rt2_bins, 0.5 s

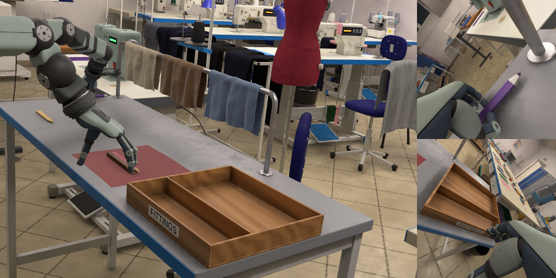R 471 -322 973, 0 0 -100, 100 0 0, 81, tips 13 -10 103, 18 89 104, 3 90 105, -11 90 102. L 270 786 822, 0 -1 -100, 55 -83 0, 4, tips 15 -27 90, 15 -49 91, 5 -38 54, -9 -36 48. Base. Camera 584 -1333 1354, 8 95 -30, 99 -5 9

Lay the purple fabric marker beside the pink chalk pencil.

0 128 128 128 128 128 128 0 128 128 128 128 128 128 128 128 128 128 128 128 129 123 146 128 128 124 254 128 128 128 128 128 128 128 128 128 128 128 128 128 128 128
